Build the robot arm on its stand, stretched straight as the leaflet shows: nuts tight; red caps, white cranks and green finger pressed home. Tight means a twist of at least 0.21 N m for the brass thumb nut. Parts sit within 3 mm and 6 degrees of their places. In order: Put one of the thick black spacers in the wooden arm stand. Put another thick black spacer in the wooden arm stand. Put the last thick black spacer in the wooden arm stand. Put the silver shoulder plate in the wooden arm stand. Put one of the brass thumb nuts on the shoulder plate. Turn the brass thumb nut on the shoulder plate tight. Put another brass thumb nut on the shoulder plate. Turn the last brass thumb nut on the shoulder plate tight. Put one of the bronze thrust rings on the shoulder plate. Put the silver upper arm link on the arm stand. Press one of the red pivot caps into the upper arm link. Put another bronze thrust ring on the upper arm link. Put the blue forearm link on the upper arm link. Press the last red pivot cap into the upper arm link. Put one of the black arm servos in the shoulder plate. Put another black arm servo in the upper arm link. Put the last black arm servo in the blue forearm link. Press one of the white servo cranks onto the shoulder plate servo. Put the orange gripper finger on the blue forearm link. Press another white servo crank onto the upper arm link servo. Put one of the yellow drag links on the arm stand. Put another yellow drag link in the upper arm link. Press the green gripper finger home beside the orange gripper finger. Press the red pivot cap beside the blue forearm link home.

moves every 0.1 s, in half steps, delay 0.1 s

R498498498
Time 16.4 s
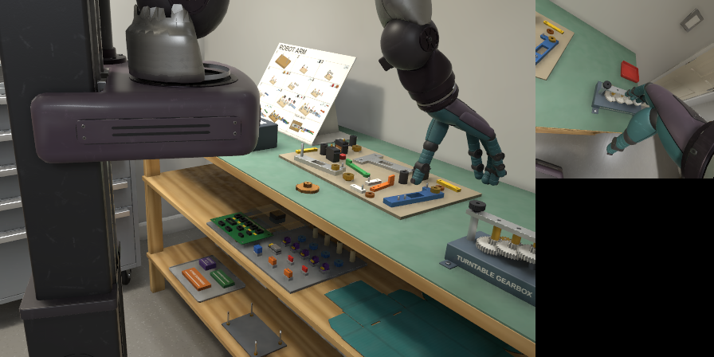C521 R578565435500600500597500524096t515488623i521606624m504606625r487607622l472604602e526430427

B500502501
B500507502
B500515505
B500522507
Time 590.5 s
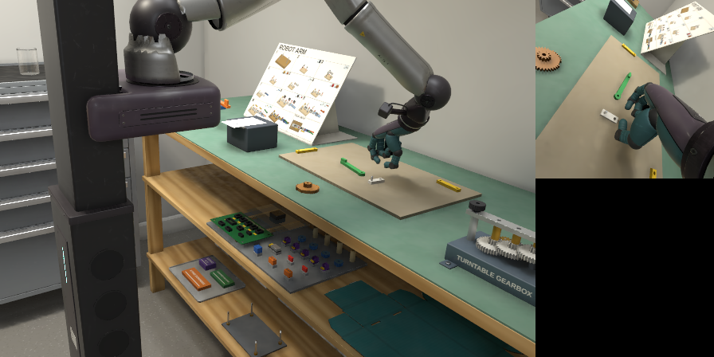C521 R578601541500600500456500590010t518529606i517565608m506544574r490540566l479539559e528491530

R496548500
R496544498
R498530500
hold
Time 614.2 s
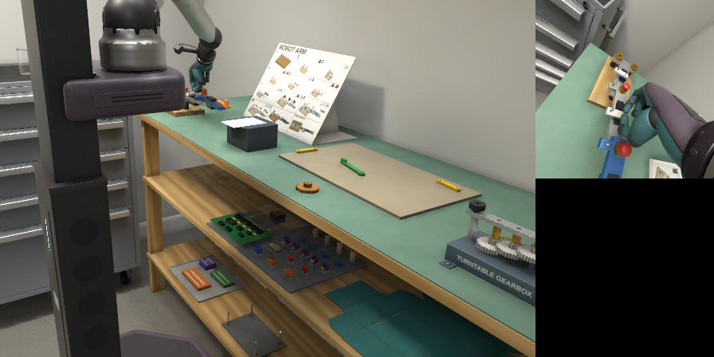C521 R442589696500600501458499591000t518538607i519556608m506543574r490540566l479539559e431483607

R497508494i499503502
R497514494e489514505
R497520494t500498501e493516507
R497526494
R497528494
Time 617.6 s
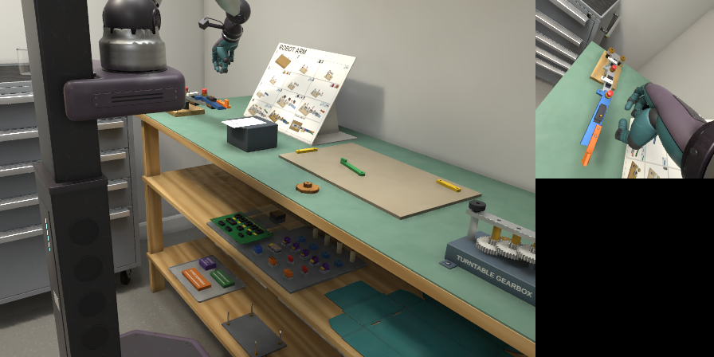C521 R468567669500600501457499590009t518530606i518564608m506543574r490540566l479539559e441459591

R602498391e555484473
R602500391500498500500e555490473
R600498392e555494475
R600498392500498500500e557498475
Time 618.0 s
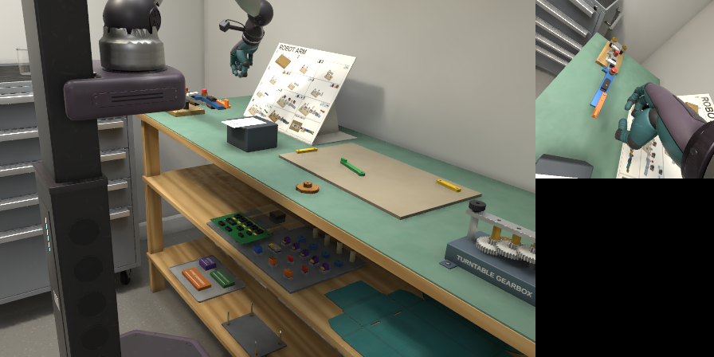C521 R485567652500600500456500590009t518530606i518564608m506543574r490540566l479539559e450456587

R600498392e560502477
R602498391500498500500e562506479
R602500391e562510479
R602500391498498500500e564514478
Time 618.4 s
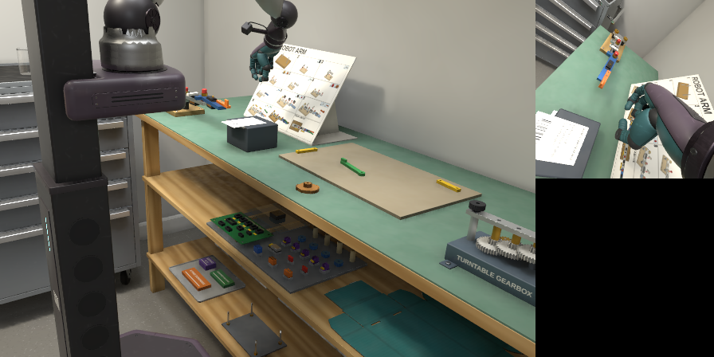C521 R501567635500600501455499589009t518530606i518564608m506543574r490540566l479539559e459455582

R602500391498498500500e566518476
R602498393e568520476
R600502393500498500500e572526475
R600510393500498500500e576534475
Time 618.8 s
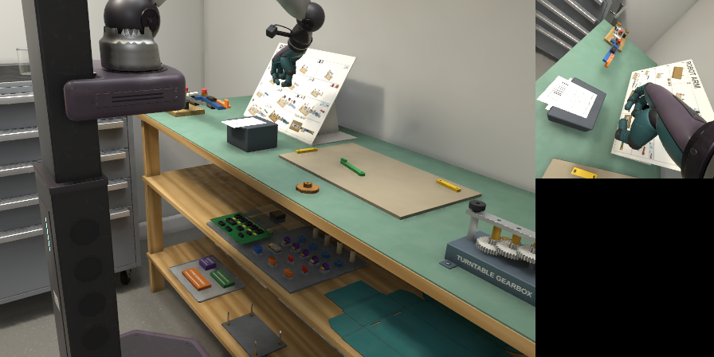C521 R518567618500600500454500589009t518530606i518564608m506543574r490540566l479539559e470458578

R589538403e580548478
R575570419500498500500e581564486
R552604444e576578497
R528624466e567586506
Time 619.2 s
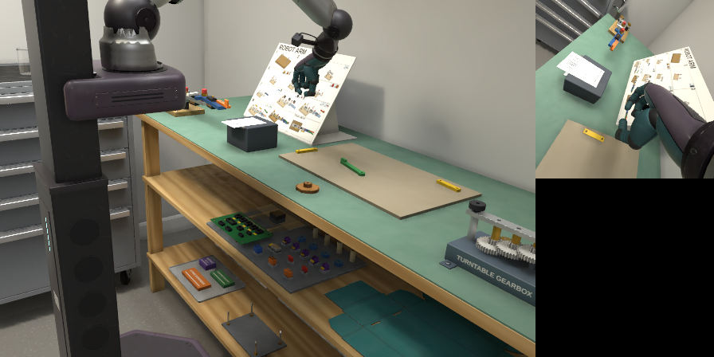C521 R533572602500600500453500588009t518530606i518564608m506543574r490540566l479539559e482464575

R510624485e554582510
R501608494e542572511
R500574496
R498540498
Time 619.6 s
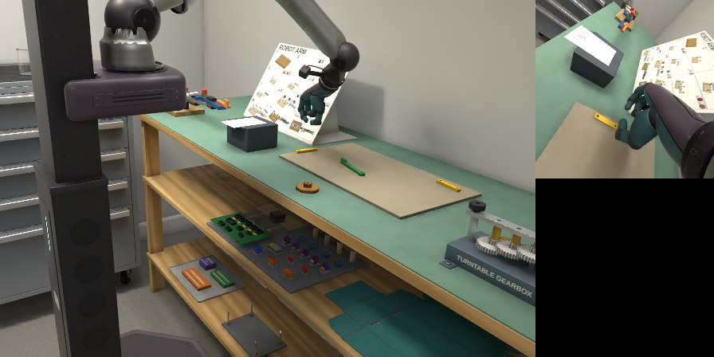C521 R537591598499600500453500588009t518530606i518564608m506543574r490540566l479539559e492477576

R500516498
R498504498
hold
hold
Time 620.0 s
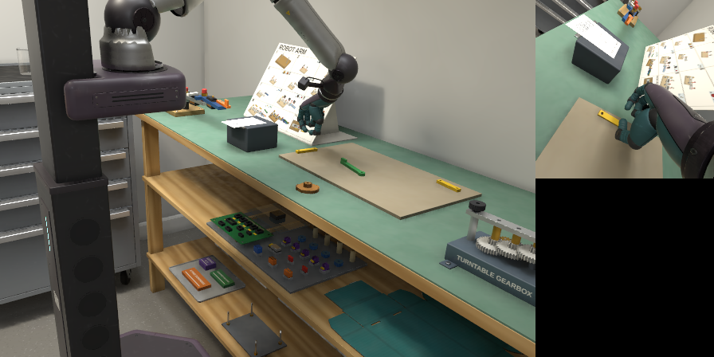C521 R537597598500600500453500588009t518530606i518564608m506543574r490540566l479539559e494481576

hold
hold
hold
R498498500
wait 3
R500522498
